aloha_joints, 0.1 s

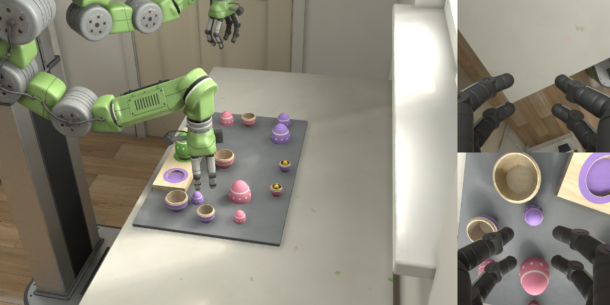R joints -6 -25 69 66 55 -142 -48, 451 -156 86, 1 0 -100, -34 94 0, 41, tips 19 -29 147, 18 28 147, -18 28 146, -18 -28 146. L joints 51 -20 88 44 59 -147 69, 341 513 157, 0 0 -100, -49 -87 0, 43, tips 18 30 147, 18 -29 146, -18 -29 146, -18 29 146. Torso joints 688. Base. Camera 800 -1234 946, -21 79 -57, 97 23 -3
[0.882, -0.349, 1.539, 0.768, 1.031, -2.557, 1.207, 0.34, 0.018, 0.030, 0.147, 0.018, -0.029, 0.146, -0.018, -0.029, 0.146, -0.018, 0.029, 0.146, -0.111, -0.432, 1.201, 1.155, 0.963, -2.474, -0.840, 0.32, 0.019, -0.029, 0.147, 0.018, 0.028, 0.147, -0.018, 0.028, 0.146, -0.018, -0.028, 0.146, 0.688, 0.000, 0.000, 0.000]

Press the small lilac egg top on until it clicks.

[0.881, -0.348, 1.537, 0.768, 1.030, -2.556, 1.207, 0.35, 0.018, 0.030, 0.147, 0.018, -0.030, 0.147, -0.018, -0.030, 0.147, -0.018, 0.030, 0.147, -0.106, -0.440, 1.197, 1.163, 0.973, -2.484, -0.879, 0.32, 0.019, -0.029, 0.147, 0.018, 0.028, 0.147, -0.018, 0.028, 0.146, -0.018, -0.028, 0.146, 0.688, 0.000, 0.000, 0.000]
